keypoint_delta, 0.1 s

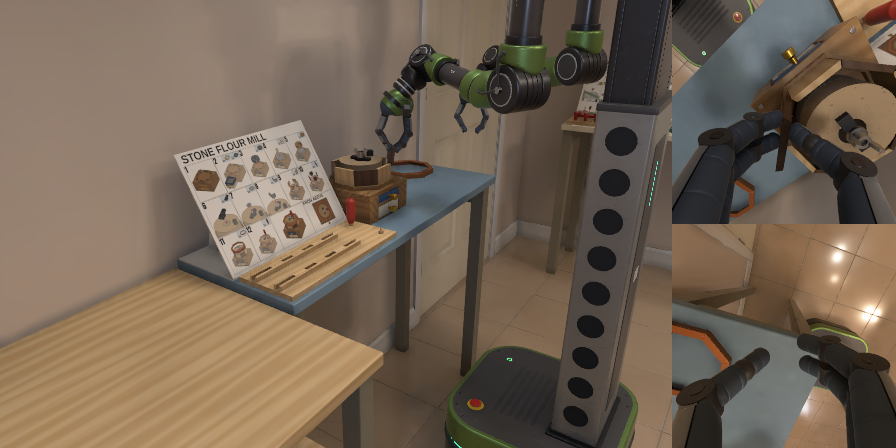R 450 425 1862, 0 100 0, 96 0 -26, 26, tips 0 -22 146, 12 20 147, -12 21 147. L 146 382 1488, -8 100 1, -99 -8 -13, 3, tips 0 12 145, 12 -8 147, -12 -9 146. Base. Camera 1387, -1 38 92, 100 3 0

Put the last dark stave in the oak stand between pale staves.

R500500500496500501504500499t500499500i500500500m500501500 L497520498503501502494500502t500490496i500508496m500508496 B500500500
